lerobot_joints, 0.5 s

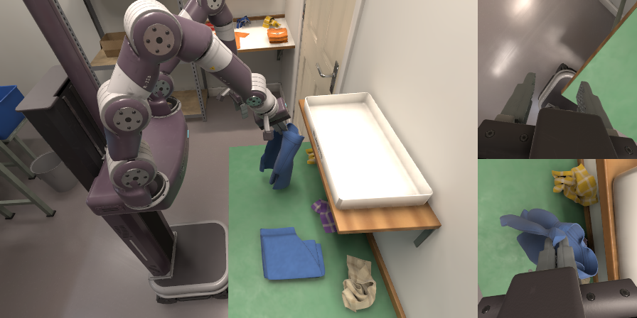R joints -22 15 11 115 32 11 -99, 472 1 1093, 42 28 -86, 90 -4 43, 7. L joints 29 45 -5 133 -50 -1 44, 353 349 915, 10 5 -99, 40 -92 0, 59. Torso joints 770. Base. Camera 331 -637 1653, -1 68 -73, 100 -6 -7
{"right_j1.pos": -22.0, "right_j2.pos": 15.1, "right_j3.pos": 11.1, "right_j4.pos": 114.6, "right_j5.pos": 32.2, "right_j6.pos": 10.9, "right_j7.pos": -99.4, "right_grip.pos": 7, "left_j1.pos": 29.1, "left_j2.pos": 45.2, "left_j3.pos": -4.6, "left_j4.pos": 133.2, "left_j5.pos": -49.7, "left_j6.pos": -0.7, "left_j7.pos": 44.0, "left_grip.pos": 63, "t1.pos": 770.2, "forward.pos": 0.0, "left.pos": 0.0, "turn_left.pos": 0.0}

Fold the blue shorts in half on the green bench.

{"right_j1.pos": -20.5, "right_j2.pos": 18.6, "right_j3.pos": 9.6, "right_j4.pos": 110.4, "right_j5.pos": 29.7, "right_j6.pos": 13.1, "right_j7.pos": -98.1, "right_grip.pos": 5, "left_j1.pos": 29.1, "left_j2.pos": 45.2, "left_j3.pos": -4.5, "left_j4.pos": 133.2, "left_j5.pos": -49.7, "left_j6.pos": -0.8, "left_j7.pos": 43.9, "left_grip.pos": 63, "t1.pos": 770.2, "forward.pos": -21.3, "left.pos": 0.9, "turn_left.pos": 0.0}
